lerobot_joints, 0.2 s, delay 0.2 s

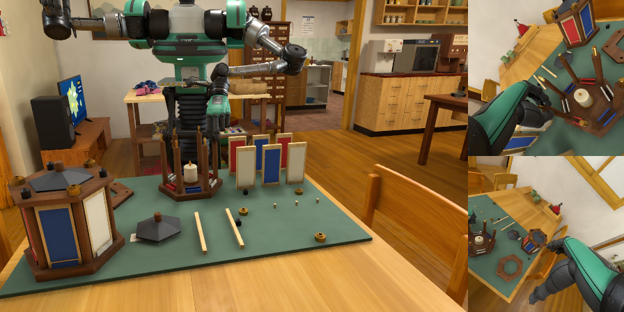R joints 79 72 -40 109 89 -91 14, 444 -303 558, 0 1 -100, 94 35 1, 96, tips 15 -12 123, 21 106 124, 4 106 125, -13 107 122, -28 104 102. L joints 50 48 -75 115 25 -70 68, 450 117 184, 0 1 -100, -100 6 1, 8, tips 18 -39 124, 22 -62 124, 4 -62 123, -10 -40 66, -21 -39 60. Torso joints 370. Base. Camera 1429 158 468, -94 2 -34, 3 100 0
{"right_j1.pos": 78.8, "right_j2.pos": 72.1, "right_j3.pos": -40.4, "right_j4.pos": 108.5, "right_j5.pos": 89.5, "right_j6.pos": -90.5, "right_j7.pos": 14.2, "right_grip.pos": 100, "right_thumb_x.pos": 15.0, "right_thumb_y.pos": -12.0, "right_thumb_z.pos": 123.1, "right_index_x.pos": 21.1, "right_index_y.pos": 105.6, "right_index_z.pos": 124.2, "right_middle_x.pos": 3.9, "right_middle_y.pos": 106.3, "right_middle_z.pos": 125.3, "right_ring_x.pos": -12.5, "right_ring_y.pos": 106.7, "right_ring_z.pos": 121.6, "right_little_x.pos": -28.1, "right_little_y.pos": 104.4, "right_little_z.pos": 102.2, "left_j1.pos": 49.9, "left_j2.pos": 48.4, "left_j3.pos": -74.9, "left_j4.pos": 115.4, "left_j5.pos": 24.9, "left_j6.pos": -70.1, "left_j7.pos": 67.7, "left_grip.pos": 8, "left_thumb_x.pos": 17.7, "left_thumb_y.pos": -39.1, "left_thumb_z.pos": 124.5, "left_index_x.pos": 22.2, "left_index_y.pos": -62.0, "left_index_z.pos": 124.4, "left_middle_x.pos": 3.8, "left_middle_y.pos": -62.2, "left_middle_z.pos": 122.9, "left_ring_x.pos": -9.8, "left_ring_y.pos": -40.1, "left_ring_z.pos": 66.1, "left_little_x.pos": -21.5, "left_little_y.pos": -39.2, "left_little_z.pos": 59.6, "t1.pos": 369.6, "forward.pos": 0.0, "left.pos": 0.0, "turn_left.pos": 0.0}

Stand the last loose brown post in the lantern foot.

{"right_j1.pos": 78.8, "right_j2.pos": 72.1, "right_j3.pos": -40.4, "right_j4.pos": 108.5, "right_j5.pos": 89.4, "right_j6.pos": -90.6, "right_j7.pos": 14.2, "right_grip.pos": 100, "right_thumb_x.pos": 14.9, "right_thumb_y.pos": -12.0, "right_thumb_z.pos": 123.1, "right_index_x.pos": 21.1, "right_index_y.pos": 105.6, "right_index_z.pos": 124.3, "right_middle_x.pos": 3.9, "right_middle_y.pos": 106.3, "right_middle_z.pos": 125.3, "right_ring_x.pos": -12.6, "right_ring_y.pos": 106.7, "right_ring_z.pos": 121.6, "right_little_x.pos": -28.2, "right_little_y.pos": 104.3, "right_little_z.pos": 102.2, "left_j1.pos": 49.4, "left_j2.pos": 47.8, "left_j3.pos": -75.3, "left_j4.pos": 114.4, "left_j5.pos": 23.8, "left_j6.pos": -69.8, "left_j7.pos": 67.8, "left_grip.pos": 0, "left_thumb_x.pos": 16.8, "left_thumb_y.pos": -56.1, "left_thumb_z.pos": 117.5, "left_index_x.pos": 21.2, "left_index_y.pos": -53.5, "left_index_z.pos": 121.6, "left_middle_x.pos": 4.6, "left_middle_y.pos": -54.2, "left_middle_z.pos": 119.1, "left_ring_x.pos": -9.8, "left_ring_y.pos": -40.1, "left_ring_z.pos": 66.2, "left_little_x.pos": -21.3, "left_little_y.pos": -39.2, "left_little_z.pos": 59.2, "t1.pos": 369.6, "forward.pos": -0.1, "left.pos": -0.2, "turn_left.pos": 0.0}
